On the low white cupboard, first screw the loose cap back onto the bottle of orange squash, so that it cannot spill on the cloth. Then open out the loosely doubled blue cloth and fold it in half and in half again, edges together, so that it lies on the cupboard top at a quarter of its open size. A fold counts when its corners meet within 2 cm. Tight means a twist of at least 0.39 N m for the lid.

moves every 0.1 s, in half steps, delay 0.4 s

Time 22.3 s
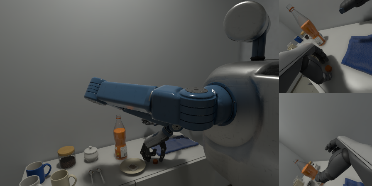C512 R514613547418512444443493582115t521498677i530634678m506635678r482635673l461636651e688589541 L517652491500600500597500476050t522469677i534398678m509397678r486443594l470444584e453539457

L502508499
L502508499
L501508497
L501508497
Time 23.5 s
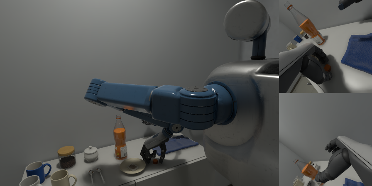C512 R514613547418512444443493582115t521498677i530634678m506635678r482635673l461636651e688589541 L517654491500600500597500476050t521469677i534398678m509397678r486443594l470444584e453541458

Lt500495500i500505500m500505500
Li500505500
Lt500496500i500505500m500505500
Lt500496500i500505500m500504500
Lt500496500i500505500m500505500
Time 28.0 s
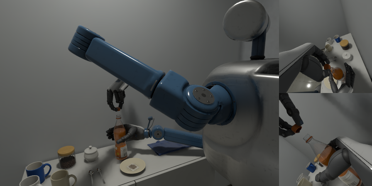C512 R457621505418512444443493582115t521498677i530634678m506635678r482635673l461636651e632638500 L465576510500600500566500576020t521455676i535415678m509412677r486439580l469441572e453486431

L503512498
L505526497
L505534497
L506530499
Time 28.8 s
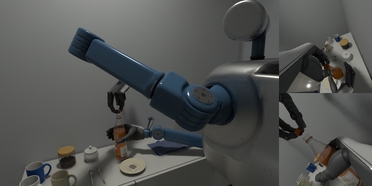C512 R457621505418512444443493582115t521498677i530634678m506635678r482635673l461636651e632638500 L465582510500600500565500576020t521455676i535415678m509412677r486439580l469441572e452489432

hold
hold
L504498500
L506496499
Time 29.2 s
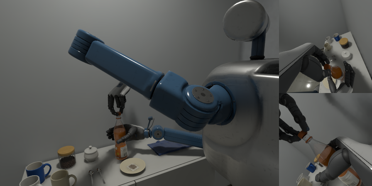C512 R457621505418512444443493582115t521498677i530634678m506635678r482635673l461636651e632638500 L466583510500600500566500576020t521455676i535415678m509412677r486439580l469441572e452489432

L506496499
hold
hold
hold
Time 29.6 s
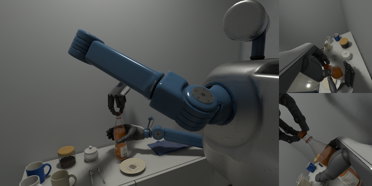C512 R457621505418512444443493582115t521498677i530634678m506635678r482635673l461636651e632638500 L466583510500600500566500576020t521455676i534415678m507412677r486439580l469441572e452489432

L503500498
L503504498
L503506498
L503504498
L504504500
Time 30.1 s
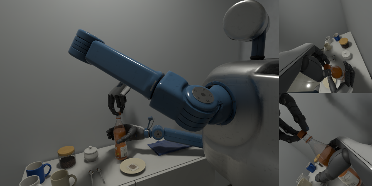C512 R457621505418512444443493582115t521498677i530634678m506635678r482635673l461636651e632638500 L466583510500600500566500576020t521455676i534415678m507412677r486439580l469441572e452489432

hold
L502504499
hold
hold
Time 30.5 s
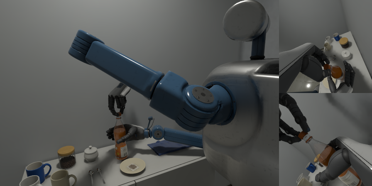C512 R457621505418512444443493582115t521498677i530634678m506635678r482635673l461636651e632637500 L466584510500600500566500576020t521455676i534415677m507413677r486439580l469441572e452490433

hold
hold
hold
hold
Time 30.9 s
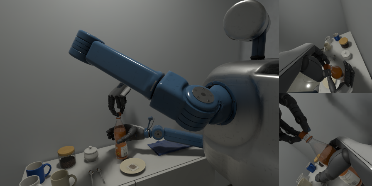C512 R457621505418512444443493582115t521498677i530634678m506635678r482635673l461636651e632637500 L466584510499600500566500575020t521455676i534416677m507413677r486439580l469441572e452490433

hold
hold
hold
hold
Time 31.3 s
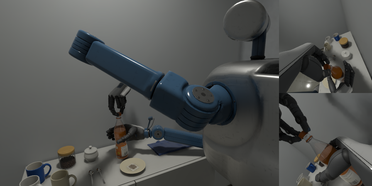C512 R457621505418512444443493582115t521498677i530634678m506635678r482635673l461636651e632637500 L466584510499600500566500576020t521455676i534416677m507413677r486439580l469441572e452490433

hold
L503504498
Lt503465486
hold
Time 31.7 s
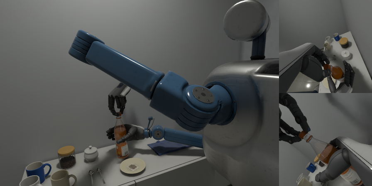C512 R457621505418512444443493582115t521498677i530634678m506635678r482635673l461636651e632637500 L466584510499600500566500576020t522455676i534416677m507413677r486439580l469441572e452490433

hold
hold
hold
hold
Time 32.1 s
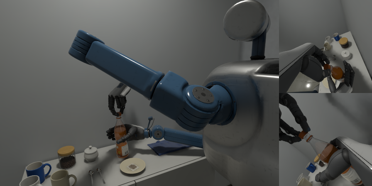C512 R457621505418512444443493582115t521498677i530634678m506635678r482635673l461636651e632637500 L466584510500600500566500576020t521455676i534415677m507412677r486439580l469441572e452490433

hold
hold
Lt502466487i496518493
hold
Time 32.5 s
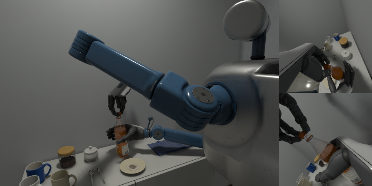C512 R457621505418512444443493582115t521498677i530634678m506635678r482635673l461636651e632637500 L466584510500600500566500576020t521455675i534415677m507412677r486439580l469441572e452490433

hold
hold
hold
hold
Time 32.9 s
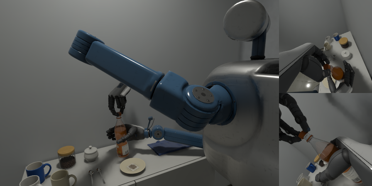C512 R457621505418512444443493582115t521498677i530634678m506635678r482635673l461636651e632637500 L466584510500600500566500576020t520455675i534416677m507412677r486439580l469441572e452490433

hold
hold
hold
hold
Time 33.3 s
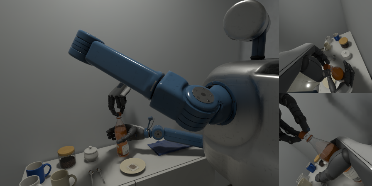C512 R457621505418512444443493582115t521498677i530634678m506635678r482635673l461636651e632637500 L466584510500600500566500576020t520455675i534416677m507412677r486439580l469441572e452490433

hold
hold
Rl499503499
hold
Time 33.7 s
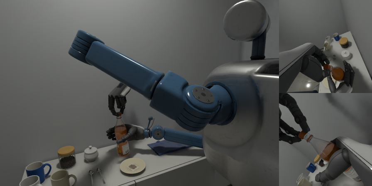C512 R457621505418512444443493582115t521498677i530634678m506635678r482635673l461636651e632637500 L466584510500600500566500576020t520455675i534416677m507412677r486439580l469441572e452490433

Rl499501500
R502498499500500500500 Lt505466487
Rl500497501
Rl501495502
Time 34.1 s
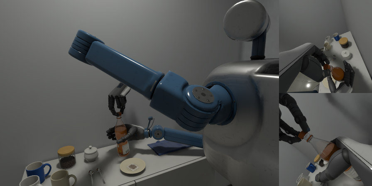C512 R457621505418512444443493582115t521498677i530634678m506635678r482635673l460639650e632637500 L466584510500600500566500576020t519455675i534416677m507412677r486439580l469441572e452490433

Rl501496502
Rl501496502
hold
Rl500499500
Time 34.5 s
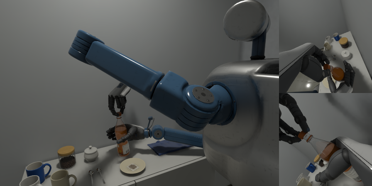C512 R457621506418512444443493582115t521498677i530634678m506635678r482635673l460636651e632637500 L466584510500600500566500576020t520455675i534416677m507412677r486439580l469441572e452490433

hold
Rl500502499
Rl500502499
hold
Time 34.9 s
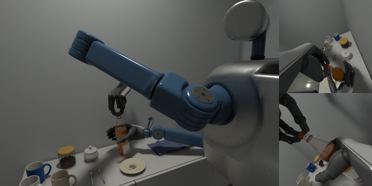C512 R457621506418512444443493582115t521498677i530634678m506635678r482635673l461633653e633637501 L466584510500600500566500576020t520455675i534416677m507412677r486439580l469441572e452490433

Rl500503499
hold
Rl500505498
Rl499505498
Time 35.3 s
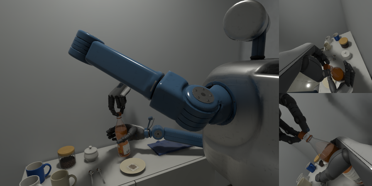C512 R457621506418512444443493582115t521498677i530634678m506635678r482635673l461631653e633637501 L466584510500600500566500576020t520455675i534416677m507412677r486439580l469441572e452490433

L503506498
hold
Rl500499500
hold
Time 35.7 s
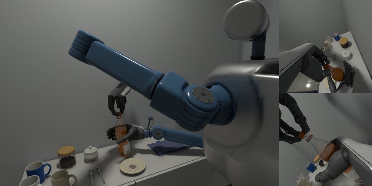C512 R457621505418512444443493582115t521498677i530634678m506635678r482635673l461637651e632637500 L466584510500600500566500576020t520455675i534416677m507412677r486439580l469441572e452490433

Rl500498501
Rl500500501
Rl500501500
Rl500499501
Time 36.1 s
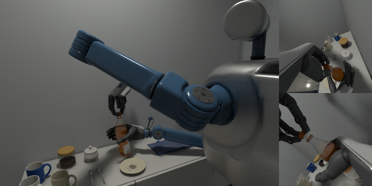C512 R457621505418512444443493582115t521498677i530634678m506635678r482635673l461637651e632637500 L466584510500600500566500576020t520455675i534416677m507412677r486439580l469441572e452490433

hold
R502496496 Lt505466488m501520490
Rl501499500
hold
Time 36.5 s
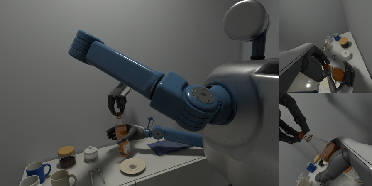C512 R457621506418512444443493582115t521498677i530634678m506635678r482635673l460637651e633637501 L466584510500600500566500576020t520455675i534416677m507412677r486439580l469441572e452490433

hold
hold
Rl499503499
hold
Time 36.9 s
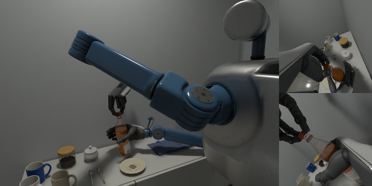C512 R457621506418512444443493582115t521498677i530634678m506635678r482635673l461633653e633637501 L466584510500600500566500576020t520455676i534416677m509412677r486439580l469441572e452490433

Rl499505498 Lt506465487m498520491
Rl499505498
hold
Rl500501500
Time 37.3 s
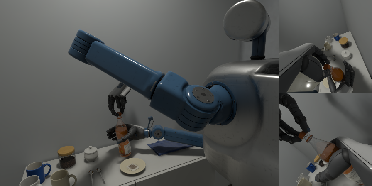C512 R457621505418512444443493582115t521498677i530634678m506635678r482635673l461634652e632637500 L466584510500600500566500576020t520456676i534417677m509412677r486439580l469441572e452490433

Rl500498501
hold
hold
hold
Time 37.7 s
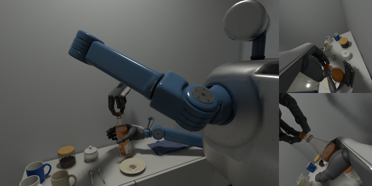C512 R457621505418512444443493582115t521498677i530634678m506635678r482635673l460638651e632637500 L466584510500600500566500576020t521456676i534416677m508412677r486439580l469441572e452490433

hold
Rl501500500
hold
hold
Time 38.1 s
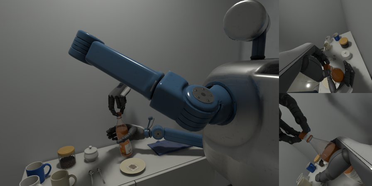C512 R457621505418512444443493582115t521498677i530634678m506635678r482635673l460637651e632637500 L466584510500600500566500576020t521456676i534416677m508412677r486439580l469441572e452490433

hold
hold
hold
hold
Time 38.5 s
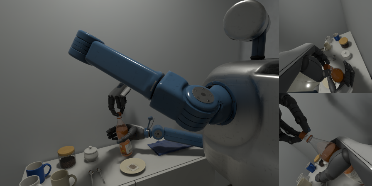C512 R457621505418512444443493582115t521498677i530634678m506635678r482635673l461637651e632637500 L466584510500600500566500576020t521456676i534416677m508413677r486439580l469441572e452490433

hold
hold
Rl499500500
hold
